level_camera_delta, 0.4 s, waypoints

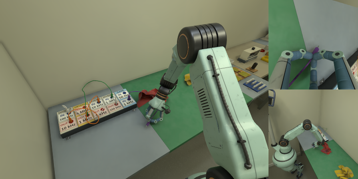R 93 645 457, -38 81 -46, -92 -29 25, 2, tips 0 -10 131, 6 3 129, -8 6 131. Base. Camera 671, 1 66 75, 100 -1 0

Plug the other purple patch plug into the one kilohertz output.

R500480500500500500498t500505497i494497497m507494495 B499500500
